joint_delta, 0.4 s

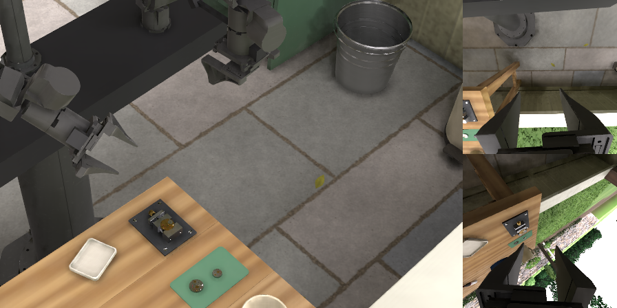R joints 36 -9 147 -17 96 53, 359 -62 122, 74 41 -53, 3 77 64, 60. L joints 10 9 107 63 91 12, 325 245 122, 2 1 -100, -3 100 1, 75. Camera 1106 -651 1195, -43 51 -75, 73 68 5

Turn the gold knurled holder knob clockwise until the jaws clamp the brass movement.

done
